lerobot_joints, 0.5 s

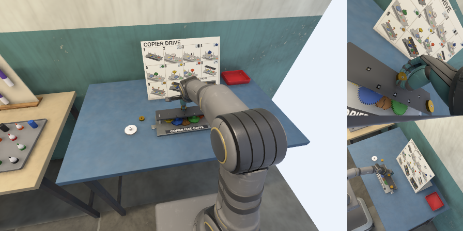R joints -18 10 -16 107 -12 28 24, 532 15 73, -2 1 -100, 98 -20 -2, 19, tips 13 23 104, 20 55 105, 5 56 105. Torso joints 441. Base. Head -9 47. Camera 19 146 574, 68 -11 -73, -16 -99 0
{"j1.pos": -17.8, "j2.pos": 10.1, "j3.pos": -15.7, "j4.pos": 107.5, "j5.pos": -12.2, "j6.pos": 28.2, "j7.pos": 23.7, "grip.pos": 24, "thumb_x.pos": 13.3, "thumb_y.pos": 23.5, "thumb_z.pos": 104.0, "index_x.pos": 20.4, "index_y.pos": 54.7, "index_z.pos": 104.9, "middle_x.pos": 5.4, "middle_y.pos": 55.8, "middle_z.pos": 104.8, "t1.pos": 441.4, "forward.pos": 0.0, "left.pos": 0.0, "turn_left.pos": 0.0, "pan.pos": -9.2, "tilt.pos": 46.6}

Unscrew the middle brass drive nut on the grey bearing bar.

{"j1.pos": 31.2, "j2.pos": 22.1, "j3.pos": 25.6, "j4.pos": 93.3, "j5.pos": 28.9, "j6.pos": 49.6, "j7.pos": -73.8, "grip.pos": 5, "thumb_x.pos": 13.2, "thumb_y.pos": 41.0, "thumb_z.pos": 98.1, "index_x.pos": 18.8, "index_y.pos": 45.9, "index_z.pos": 102.1, "middle_x.pos": 5.1, "middle_y.pos": 47.2, "middle_z.pos": 101.6, "t1.pos": 441.8, "forward.pos": -0.1, "left.pos": 0.1, "turn_left.pos": 0.0, "pan.pos": -9.2, "tilt.pos": 46.6}
